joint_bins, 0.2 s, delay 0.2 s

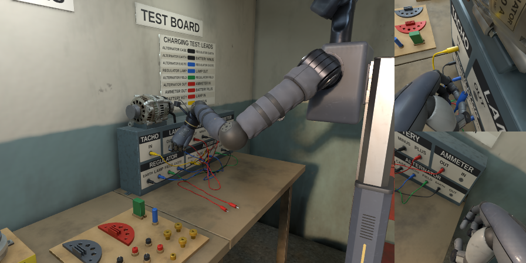R joints 35 99 -59 134 52 -35 62, 398 -331 239, 0 21 -98, 100 0 0, 8, tips 17 30 106, 18 64 108, 6 43 74, -10 40 66, -22 39 60. L joints 40 34 -42 91 24 -90 139, 635 262 171, 52 -36 -78, 0 -91 42, 0, tips 22 -37 106, 18 -57 108, 6 -45 62, -10 -43 55, -23 -42 51. Torso joints 812. Base. Camera -129 1115 496, 59 -78 -21, -80 -60 0

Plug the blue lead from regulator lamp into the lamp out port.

128 128 128 128 128 128 128 23 128 128 128 128 128 128 128 128 128 128 128 128 128 128 128 118 144 123 154 133 132 115 0 127 131 130 128 126 130 128 128 129 128 128 128 128 128 128 128 128 128 128
